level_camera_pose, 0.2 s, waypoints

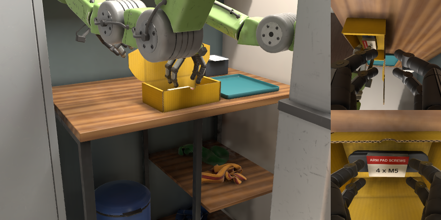R 61 302 1228, -9 99 13, -85 -1 -53, 72, tips 19 -43 147, 18 46 147, -18 45 147, -18 -46 147. L -137 193 1207, 56 76 33, -52 1 86, 26, tips 19 21 146, 18 -21 146, -18 -21 146, -18 21 146. Base. Camera 1183, 0 32 95, 100 1 0
R515576557491599513415499447072t500500500i500500500m500500500r500500500 L466548552556576533448501586026t500500500i500500500m500500500r500500500 B500500500

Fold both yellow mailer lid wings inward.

R523571560487598512422497437060t500502500i500488500m500489500r500512500 L466548552555577533447501585027t500499500i500499500r500501500 B499499500
